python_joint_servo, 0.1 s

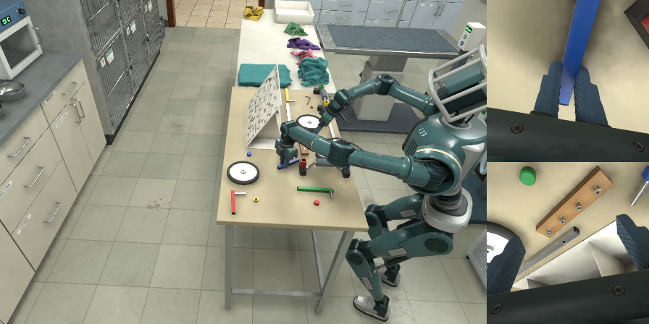R joints 94 15 -87 88 -106 88 -107, 535 -14 953, 35 0 -94, 2 100 1, 95. L joints 94 21 -112 54 -74 76 -86, 605 189 838, -1 0 -100, -90 44 0, 15. Torso joints 328. Base. Camera 171 1317 1882, 38 -65 -66, -85 -53 4
right.servo_j([1.633, 0.270, -1.510, 1.532, -1.853, 1.543, -1.864])
right.gripper.move(0.095)
left.servo_j([1.642, 0.365, -1.962, 0.949, -1.289, 1.320, -1.496])
left.gripper.move(0.015)
torso.move(0.328)
base.move(0.000, 0.000, 0.000)

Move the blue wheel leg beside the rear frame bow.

left.servo_j([1.636, 0.363, -1.963, 0.944, -1.291, 1.316, -1.498])
left.gripper.move(0.034)
